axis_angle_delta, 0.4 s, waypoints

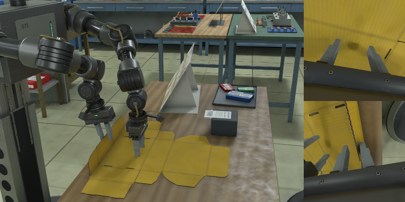R 453 -46 79, 22 6 -97, -95 -21 -23, 24. L 576 -5 34, 0 0 -100, 24 -97 0, 60. Base. Camera 1185 -1060 726, -43 82 -37, 89 45 -3

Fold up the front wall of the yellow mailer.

right position: -0.7 -0.3 -1.8; rotation: -0.01 1.00 0.03 7.9; gripper: 2.4
left position: -2.8 1.8 6.5; rotation: -0.12 0.05 0.99 10.1; gripper: 6.3
base: 0.0 0.0 0.0
